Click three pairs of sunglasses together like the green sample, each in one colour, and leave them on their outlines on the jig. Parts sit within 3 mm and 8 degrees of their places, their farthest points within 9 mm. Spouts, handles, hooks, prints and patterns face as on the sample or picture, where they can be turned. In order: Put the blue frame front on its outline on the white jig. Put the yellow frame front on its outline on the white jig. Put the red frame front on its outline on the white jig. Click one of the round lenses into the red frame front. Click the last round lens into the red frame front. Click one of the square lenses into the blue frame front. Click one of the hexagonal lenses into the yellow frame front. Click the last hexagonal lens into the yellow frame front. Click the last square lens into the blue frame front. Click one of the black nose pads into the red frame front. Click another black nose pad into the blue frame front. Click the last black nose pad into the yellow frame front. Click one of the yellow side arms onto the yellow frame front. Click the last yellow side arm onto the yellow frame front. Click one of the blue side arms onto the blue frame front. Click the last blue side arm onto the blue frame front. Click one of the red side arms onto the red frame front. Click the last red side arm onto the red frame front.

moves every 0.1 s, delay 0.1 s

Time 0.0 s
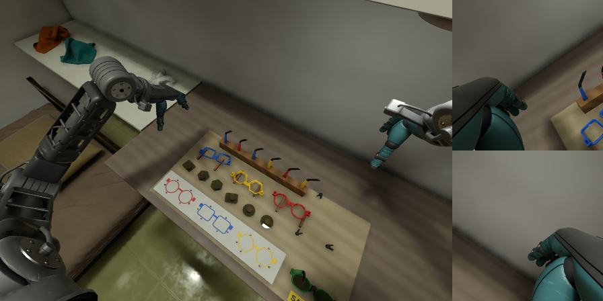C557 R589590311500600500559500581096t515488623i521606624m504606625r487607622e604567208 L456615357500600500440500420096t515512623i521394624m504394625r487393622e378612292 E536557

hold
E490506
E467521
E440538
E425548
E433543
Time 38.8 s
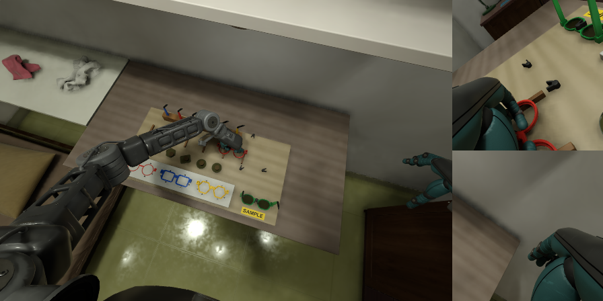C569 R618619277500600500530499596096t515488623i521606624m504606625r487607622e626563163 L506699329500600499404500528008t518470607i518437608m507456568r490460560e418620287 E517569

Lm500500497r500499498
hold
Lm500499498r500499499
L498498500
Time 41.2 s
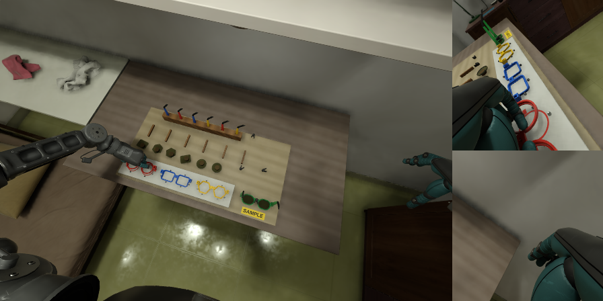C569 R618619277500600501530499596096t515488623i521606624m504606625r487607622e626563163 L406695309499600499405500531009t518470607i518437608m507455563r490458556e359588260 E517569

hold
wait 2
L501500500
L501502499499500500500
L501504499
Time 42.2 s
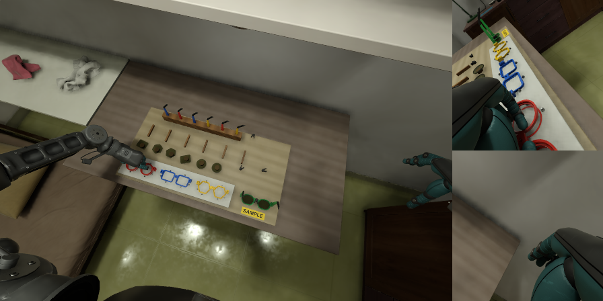C569 R618619277500600500530499596096t515488623i521606624m504606625r487607622e626563163 L406697309499600498405500531009t518470607i518437608m507455563r490458556e360590260 E517569

L500504500
L500505500
L500505500
Lt500497499i500504499e501500502
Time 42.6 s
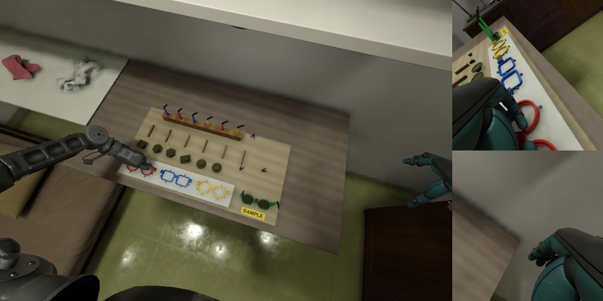C569 R618619277500600500530499596096t515488623i521606624m504606625r487607622e626563163 L406699309499600498405500531009t518470607i518437608m507455563r490458556e361592260 E517569

Lt501500500i500501500
L500500500t500502500i500498500
Lt500505501i500496499
Lt499503500i499495500m500500501r500500501
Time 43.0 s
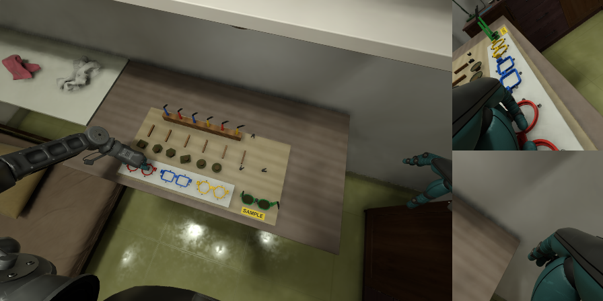C569 R618619277500600500530499596096t515488623i521606624m504606625r487607622e626563163 L406700309499600498405500531009t518471607i518437608m507455563r490458556e361591261 E517569

Lm500501505r500502505
Li500499500m500500506r500502506
Lm500500506r500502506
Lm500500506r500500505
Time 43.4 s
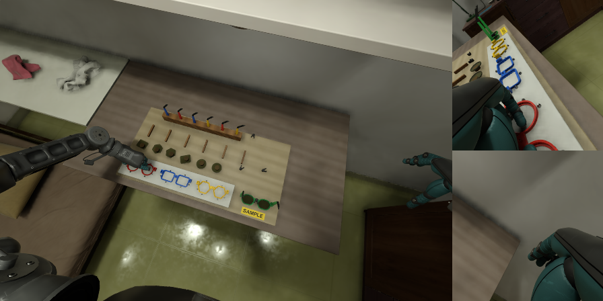C569 R618619277500600500530499596096t515488623i521606624m504606625r487607622e626563163 L406700309499600498405500531015t517474607i517432608m507456569r490460562e361591261 E517569

Lr500500503
hold
Lr500500501
Lm500500501
L500498500499499500500t499506500i499494500
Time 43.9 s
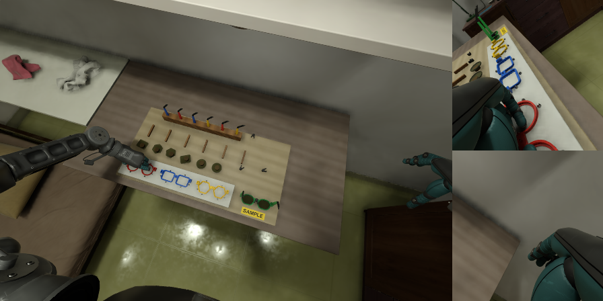C569 R618619277500600500530499596096t515488623i521606624m504606625r487607622e626563163 L406700309499600498405500531014t517474607i517433608m507456574r490460566e361591261 E517569

L502489500499498500500t498511501i498489501
L508480501500496500500t499510501i499490500
L526479501501490500500
L545485500501483500500i500498500
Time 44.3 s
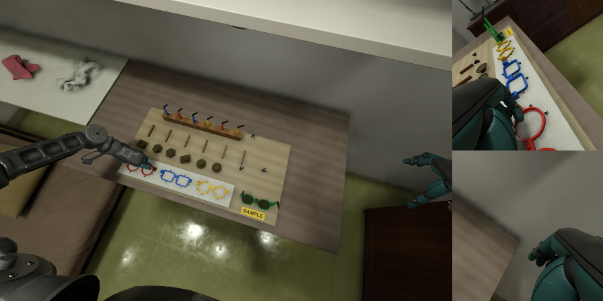C569 R618619277500600501530499596096t515488623i521606624m504606625r487607622e626563163 L408695309499600497404500527030t516484608i516422608m507456574r490460566e360588260 E517569

L559491500500478500500
L562494501500477500500
L560496501501477499500
L557497500501478499500
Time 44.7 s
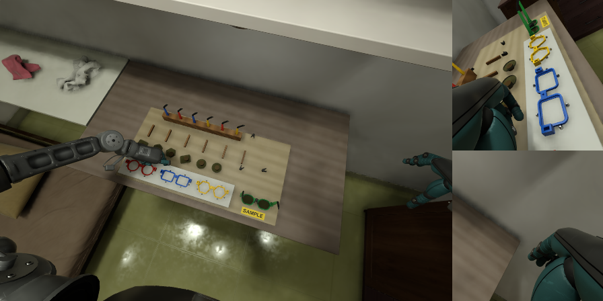C569 R618619277500600500530499596096t515488623i521606624m504606625r487607622e626563163 L433691309499600498400499494031t516485608i516421608m507456574r490460566e360589261 E517569

L554498500500480499500
L552499500500481500500
L550500500501481500500
L551500500501480500500
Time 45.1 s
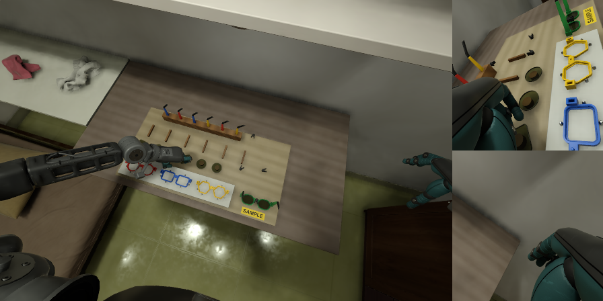C569 R618619277500600500530499596096t515488623i521606624m504606625r487607622e626563163 L454691309500600498405499468031t516485608i516421608m507456574r490460566e365597264 E517569

L553501501501480500500
L556501502501478500500
L558502501501477500500e539553494
L552502501501479500500
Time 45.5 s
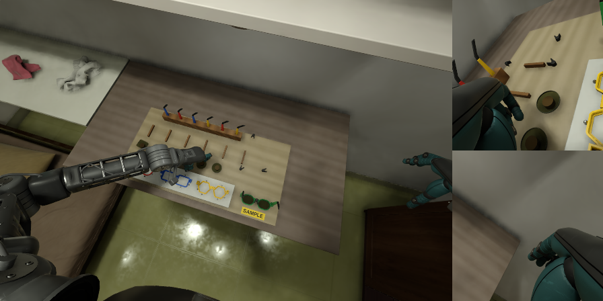C569 R618619277500600500530499596096t515488623i521606624m504606625r487607622e626563163 L473691310500600499416499446031t516485608i516421608m507456574r490460566e372610263 E517569

L541502502501484500500
L523502502501490500500
L509501500
hold
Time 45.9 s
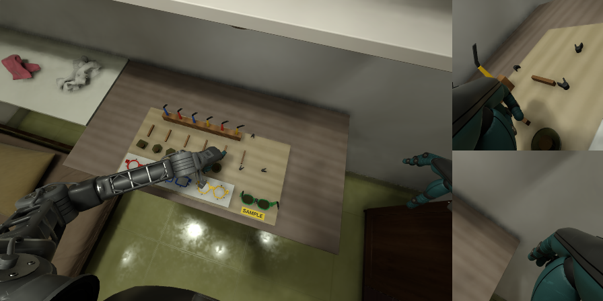C569 R618619277500600500530499596096t515488623i521606624m504606625r487607622e626563163 L488691310501600500428500430031t516485608i516421608m507456574r490460566e386626261 E517569

hold
hold
L502510498500501501500
L504519496
L504524496
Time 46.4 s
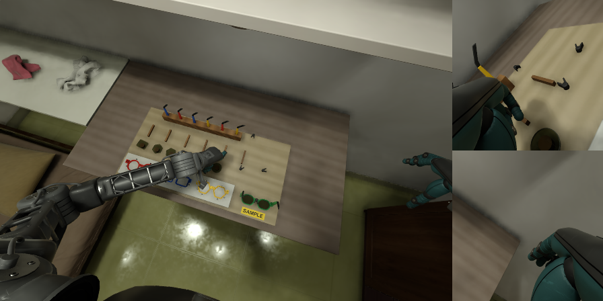C569 R618619277500600500530499596096t515488623i521606624m504606625r487607622e626563163 L488692310500600500428500431031t516485608i516421608m507456574r490460566e387626260 E517569

L502521498
L500513500
L500505500
hold
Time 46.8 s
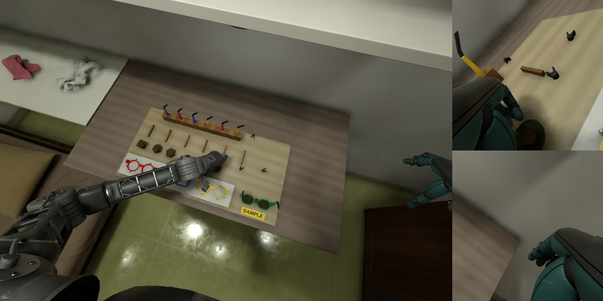C569 R618619277500600500530499596096t515488623i521606624m504606625r487607622e626563163 L489701309500600500428500431031t516485608i516421608m507456574r490460566e390629259 E517569

Lt500496499i500505499
hold
hold
Lt501495499i501505500
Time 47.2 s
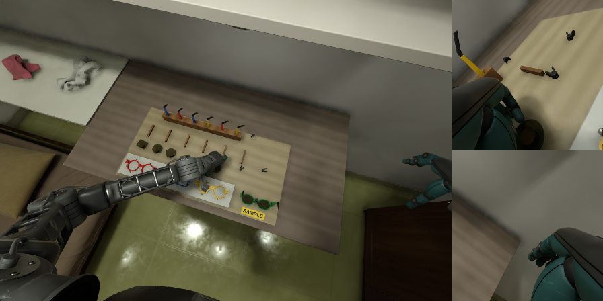C569 R618619277500600500530499596096t515488623i521606624m504606625r487607622e626563163 L489701309500600500428500431026t516482607i516425608m507456574r490460566e390629259 E517569

Li501505500
Lt500500499i500501500
Lt500498499i500503498m500500498r500500498
Lt500497499m500500497r500500497
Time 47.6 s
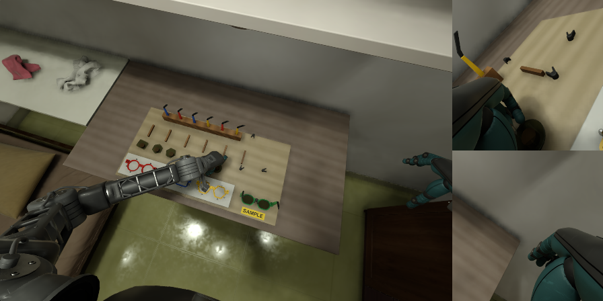C569 R618619277500600500530499596096t515488623i521606624m504606625r487607622e626563163 L489701309500600500428500431024t516481606i517427607m507456574r490460566e390629259 E517569

Lt500496499i501504499m500500497r500500497
L500500500m500500497r500500497
L500499500m500500497r500500497
L500493500m500500497r500500497
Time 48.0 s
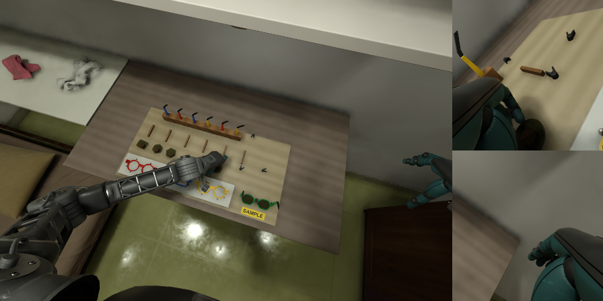C569 R618619277500600500530499596096t515488623i521606624m504606625r487607622e626563163 L489700309500600500428500431024t516480606i517427608m507456570r490460561e390629259 E517569

L500488500
L500490501m500500497r500499498
hold
L500499500
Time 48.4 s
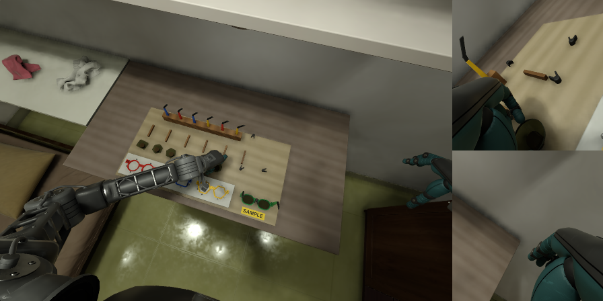C569 R618619277500600500530499596096t515488623i521606624m504606625r487607622e626563163 L489697309500600500428500431024t516480606i517427608m507456566r490459559e389628259 E517569

Lm500499498r500499499
hold
hold
L487496500500498500500
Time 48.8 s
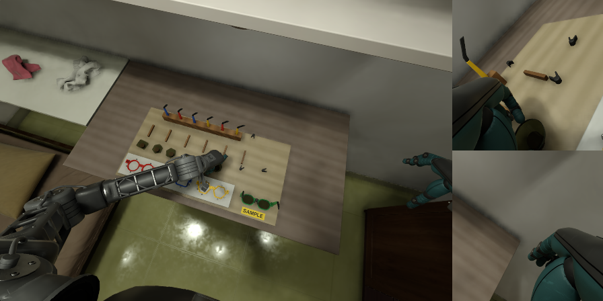C569 R618619277500600500530499596096t515488623i521606624m504606625r487607622e626563163 L489697309500600500428500431024t516480606i517426608m507455564r490458558e389628259 E517569

L471492501500495500500
L452489501500493500500
L442490501500491500500
L437491502500490500500e457460488
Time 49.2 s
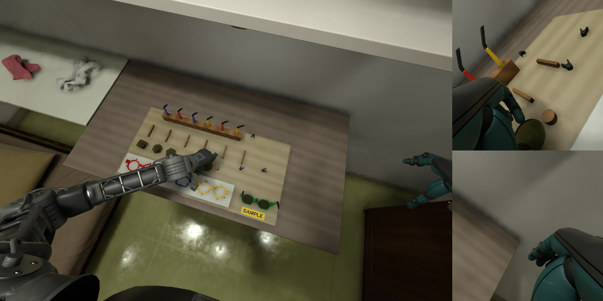C569 R618619277500600501530499596096t515488623i521606624m504606625r487607622e626563163 L473693309500600500434500425024t516480606i517426608m507455564r490458558e376620255 E517569

L435494502500490500500e460456490
L434496502500490501500e464453491
L433498501500490501500
L434498501500490500500
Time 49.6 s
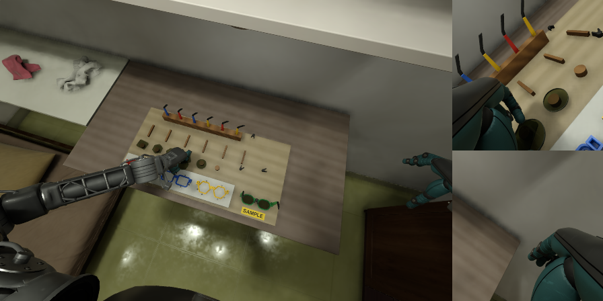C569 R618619277500600501530499596096t515488623i521606624m504606625r487607622e626563163 L450692310499600500444499417024t516480606i517426608m507455564r490458558e365607252 E517569

L434500502500490500500
L434501502500489501500
L434503502500489501500
L435504502500490500500
